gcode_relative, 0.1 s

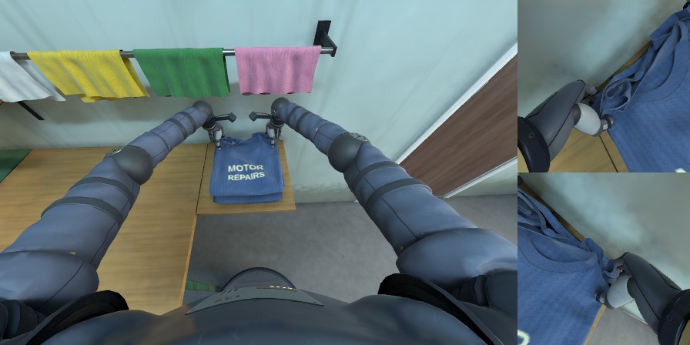R 706 -91 868, -29 -3 -96, 95 10 -29, 25, tips 15 27 124, 21 67 125, 4 67 125, -13 68 122, -27 70 109. L 705 150 867, -28 3 -96, -95 9 28, 25, tips 15 -27 124, 21 -67 125, 4 -67 125, -12 -67 121, -28 -69 109. Base. Head -3 54. Camera 123 -4 1454, 58 -3 -81, -5 -100 0

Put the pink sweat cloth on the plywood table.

T1 G91 G1 X0.5 Y-0.2 Z-0.2 A0.0 B0.0 C0.0 S31.7
T1 M100 (thumb) 0.0 -1.1 0.0
T1 M100 (index) 0.0 1.6 -0.1
T1 M100 (middle) 0.0 1.0 0.0
T1 M100 (little) 0.2 0.9 0.0
T2 G91 G1 X0.7 Y-0.3 Z-0.1 A0.0 B0.0 C0.0 S32.6
T2 M100 (index) 0.0 -1.6 -0.6
T2 M100 (middle) 0.0 -1.1 0.0
T2 M100 (ring) 0.0 -1.1 0.0
T2 M100 (little) 0.0 -1.2 0.0
